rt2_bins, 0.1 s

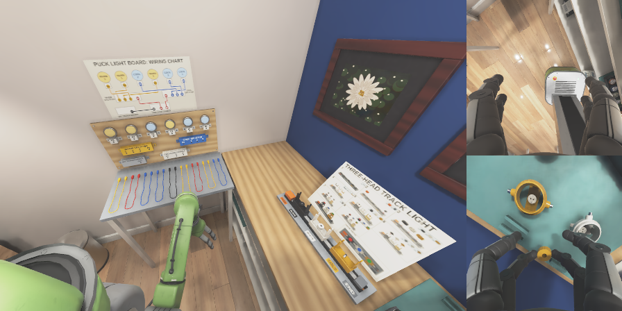R 285 -757 79, 0 0 -100, 31 95 0, 66, tips 18 -44 148, 18 38 148, -18 19 148, -18 -19 147. L 391 243 78, 0 0 -100, 0 -100 0, 126, tips 18 74 147, 18 -74 147, -18 -74 147, -18 74 147. Base. Camera 116 16 794, 77 17 -62, 22 -98 0

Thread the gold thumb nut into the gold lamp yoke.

0 128 128 128 128 128 128 107 128 128 128 128 128 128 128 128 128 128 128 128 128 128 128 128 128 128 0 128 128 128 128 128 128 128 128 128 128 128 128 128 128 128
